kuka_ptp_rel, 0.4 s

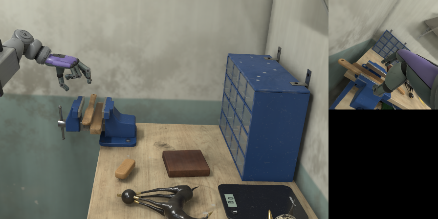R joints -32 105 109 -57 -86 72, 675 193 1071, 29 -24 -92, 65 -66 38, 69, tips 15 5 122, 24 89 123, 6 89 123, -9 32 79, -18 32 71. Torso joints 563. Camera -183 -943 1554, 71 60 -37, 67 -74 6

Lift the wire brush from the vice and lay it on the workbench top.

PTP_REL {A1 5.09, A2 -0.84, A3 64.7, A4 14.85, A5 2.19, A6 -1.26}
GRIP(43.8)
SET_thumb({thumb_x 0.1, thumb_y 7.0, thumb_z 0.1})
SET_index({index_x 0.0, index_y -10.9, index_z 0.1})
SET_middle({middle_x 0.0, middle_y -10.3, middle_z 0.1})
